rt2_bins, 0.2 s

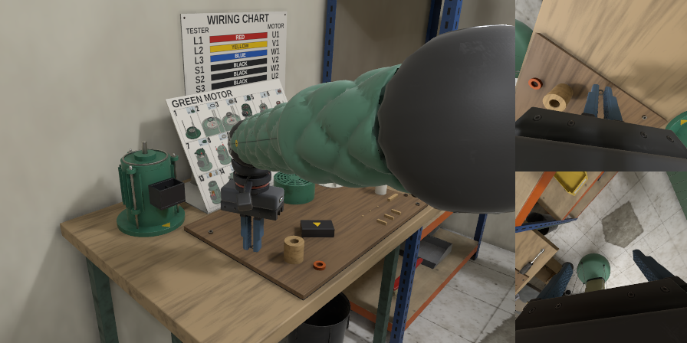R 685 -277 1134, 0 0 -100, 0 -100 0, 110. L 380 763 852, 0 0 -100, 62 79 0, 10. Base. Camera -302 958 1296, 89 -27 -38, -29 -96 0

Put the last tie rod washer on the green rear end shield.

0 128 128 128 128 128 128 0 148 150 147 128 128 131 237 128 128 128
